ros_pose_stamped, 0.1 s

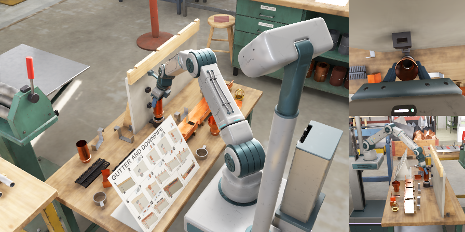R 680 -307 155, 35 2 -94, 4 -100 0, 49. Base. Camera -221 768 1211, 46 -62 -64, -82 -57 -4
pose: {position: {x: 0.6797, y: -0.3069, z: 0.1550}, orientation: {x: -0.984, y: -0.020, z: -0.177, w: 0.004}}
gripper: {position: 0.0491}
base: {forward: 0.0000, left: 0.0000, turn_left: 0.000}

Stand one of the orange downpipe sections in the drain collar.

pose: {position: {x: 0.6799, y: -0.3075, z: 0.1534}, orientation: {x: -0.984, y: -0.020, z: -0.177, w: 0.004}}
gripper: {position: 0.0393}
